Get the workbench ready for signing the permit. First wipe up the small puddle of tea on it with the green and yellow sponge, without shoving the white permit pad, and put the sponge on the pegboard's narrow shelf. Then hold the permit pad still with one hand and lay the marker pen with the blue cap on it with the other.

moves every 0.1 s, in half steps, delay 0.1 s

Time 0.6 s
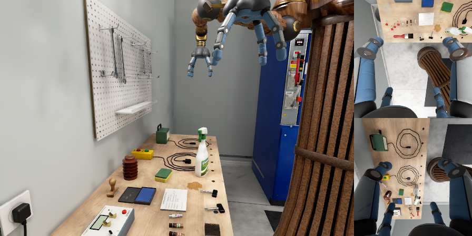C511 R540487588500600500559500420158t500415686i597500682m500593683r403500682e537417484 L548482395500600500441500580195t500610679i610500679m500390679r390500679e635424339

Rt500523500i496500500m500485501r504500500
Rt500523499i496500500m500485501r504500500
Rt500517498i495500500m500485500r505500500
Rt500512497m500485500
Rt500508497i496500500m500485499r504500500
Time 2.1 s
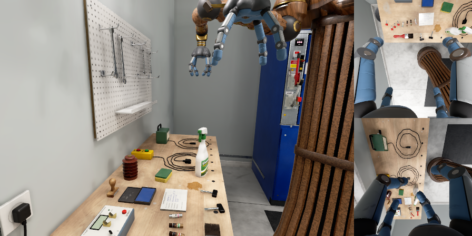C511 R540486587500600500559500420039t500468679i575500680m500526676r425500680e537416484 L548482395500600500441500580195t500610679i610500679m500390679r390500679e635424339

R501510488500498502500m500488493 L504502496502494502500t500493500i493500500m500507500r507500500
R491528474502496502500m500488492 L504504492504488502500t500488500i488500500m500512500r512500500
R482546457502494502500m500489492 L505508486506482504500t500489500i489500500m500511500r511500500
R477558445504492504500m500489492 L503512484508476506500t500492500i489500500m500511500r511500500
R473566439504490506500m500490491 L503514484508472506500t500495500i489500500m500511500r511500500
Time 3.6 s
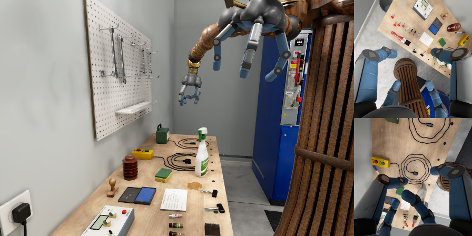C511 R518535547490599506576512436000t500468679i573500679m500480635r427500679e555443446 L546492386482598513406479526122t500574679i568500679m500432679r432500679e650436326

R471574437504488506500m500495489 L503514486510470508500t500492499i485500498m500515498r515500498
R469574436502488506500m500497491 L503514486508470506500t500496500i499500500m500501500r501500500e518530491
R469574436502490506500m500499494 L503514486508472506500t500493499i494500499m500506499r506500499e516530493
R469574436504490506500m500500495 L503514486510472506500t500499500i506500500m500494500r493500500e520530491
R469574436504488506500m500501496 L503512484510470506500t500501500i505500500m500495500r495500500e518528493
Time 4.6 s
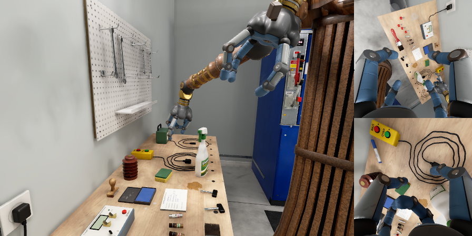C511 R499577512480598510586522454000t500468679i573500679m500474614r427500679e575466433 L544500377462592513411469465111t500565679i565500679m500435679r435500678e663450320

R467574438504490508500 L502512490508474506500
R467574438504490506500 L502508492506480504500
R467572436504488506500 L502506494504486502500
R469568442502488506500
R472562449502490506500
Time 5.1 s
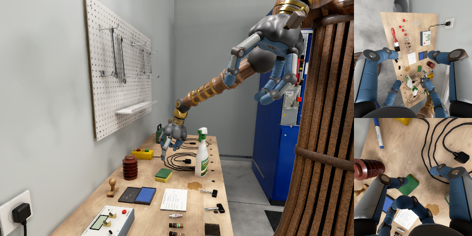C511 R489598494474596510589528464000t500468679i573500679m500474613r427500679e581478434 L544503374456589510423468445111t500565679i565500679m500435679r435500678e667455319

R480548461502492506500
R485532473 L502498502500500502500
R493514488500498502500
hold
hold
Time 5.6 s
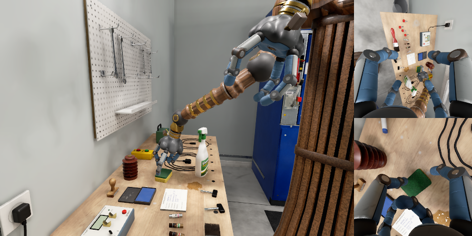C511 R483611484471595510590531469000t500468679i573500679m500474613r427500679e582485438 L544503374455589510423467445111t500565679i565500679m500435679r435500678e667455319

R502498502
hold
hold
L502498504
R500498504 L504498504
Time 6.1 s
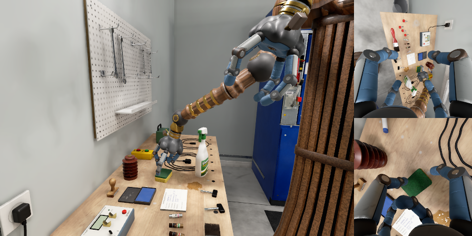C511 R483611484471595510590531469000t500468679i573500679m500474613r427500679e582485438 L544503374455589510423467445111t500565679i565500679m500435679r435500678e667455319

hold
L504498502
hold
hold
R502514502
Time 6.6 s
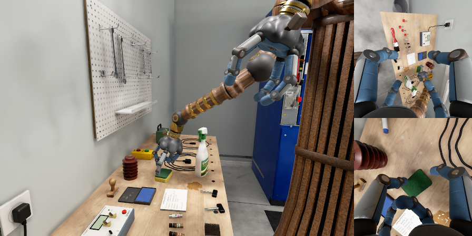C511 R483611484471595510590531469000t500468679i573500679m500474613r427500679e581485438 L544503374455589510423467445111t500565679i565500679m500435679r435500678e667455319

R502530504500500502500
R502540504 L502498502
R502540504500500502500
R504534502500500502500
R504526502
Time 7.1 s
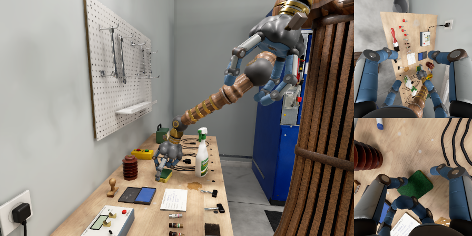C511 R482619485470595510590532469000t500468679i573500679m500474613r427500679e581490443 L544503374455589510423467445111t500565679i565500679m500435679r435500678e667455319

R504514502500500502500
R504504502
hold
hold
Ri487500500r513500500
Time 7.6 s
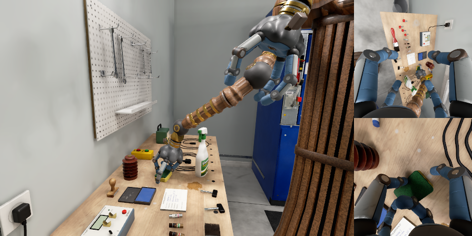C511 R483622485469594510589533470000t500467679i573500679m500474613r427500679e581492444 L544503374455589510423467445111t500565679i565500679m500435679r435500678e667455319

Ri488500500r512500500
Ri489500500r511500500
Ri490500500r510500500
Ri490500500r510500500
Ri490500500r510500500
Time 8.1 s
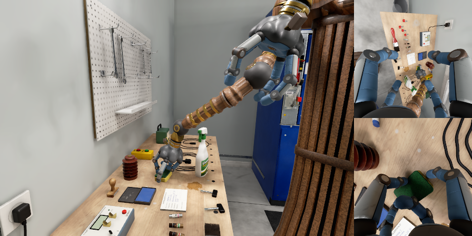C511 R482622485469594510589533469000t500467679i559500679m500474613r441500679e581493444 L544503374455589510423467445111t500565679i565500679m500435679r435500678e667455319

Ri491500500r509500500
Ri493500499r507500499
hold
hold
R504480502
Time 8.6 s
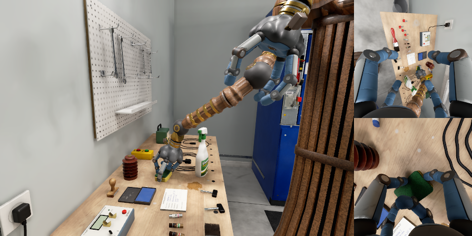C511 R483622485469594510589533470000t500467679i551500680m500474613r448500680e581493444 L544503374455589510423467445111t500565679i565500679m500435679r435500678e667455319

R504460500500502500500
R510454494502510502500
R518460491504520504500
R525474487506528504500
R525488487508532506500
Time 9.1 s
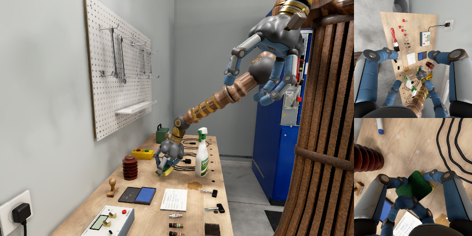C511 R484614484468594514586535463000t500467679i551500679m500474613r449500679e584487437 L544503374455589510423467445111t500565679i565500679m500435679r435500678e667455319

R527498487508534506500
R525502485508532506500
R525504485508532506500
R527506487508532506500
R525504487506532506500
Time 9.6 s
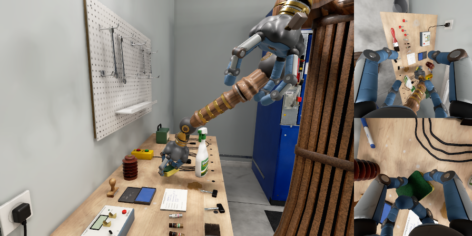C511 R491613480469590530569543441000t500467679i551500679m500474613r449500679e591486432 L544503374455589510423467445111t500565679i565500679m500435679r435500678e667455319

R525504487506534506500
R525504487506534506500
R525506487508532506500
R523504489508530506500
R518504491506526506500
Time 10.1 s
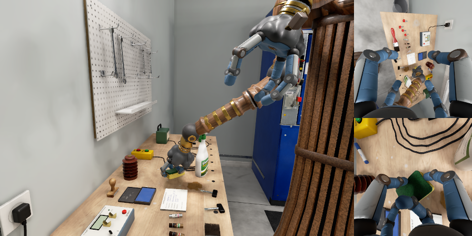C511 R498615476475586544545551427000t500467679i551500679m500474613r449500679e600494432 L544503374455589510423467445111t500565679i565500679m500435679r435500678e667455319

R514502495504520504500
R510502496502512502500
R506500498500506502500
hold
hold
